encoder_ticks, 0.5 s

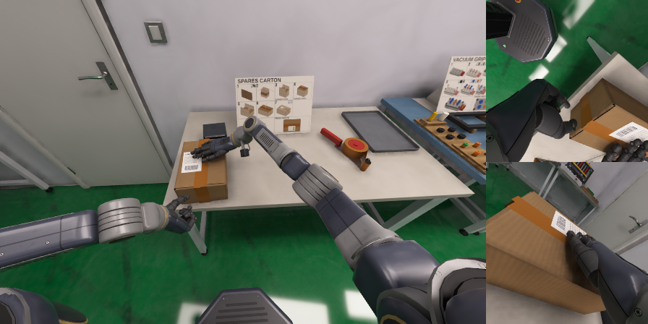R joints -4 68 -48 25 91 -66 -75, 626 78 830, 3 20 -98, 8 98 21, 33, tips 55 104 74, 27 146 94, 5 158 96, -17 147 95, -40 123 85. L joints 69 86 -111 135 50 -54 -116, 396 157 888, 87 -32 -38, 42 4 91, 13, tips 15 -27 125, 15 -67 125, 6 -43 74, -10 -40 66, -22 -39 59. Torso joints 521. Base. Head -3 47. Camera 109 -6 1382, 68 -3 -73, -5 -100 0
1998,2826,1497,2328,3081,1294,1193,33,55,104,74,27,146,94,5,158,96,-17,147,95,-40,123,85,2831,3030,789,3582,2621,1434,731,13,15,-27,125,15,-67,125,6,-43,74,-10,-40,66,-22,-39,59,521,0,0,2048,2014,2582

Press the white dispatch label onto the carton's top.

1974,2838,1483,2288,3065,1292,1198,19,55,104,74,26,143,97,3,151,104,-19,144,96,-40,123,85,2830,3033,792,3578,2629,1437,726,13,15,-27,125,14,-67,125,6,-43,74,-10,-40,66,-21,-39,59,520,0,0,2048,2013,2582
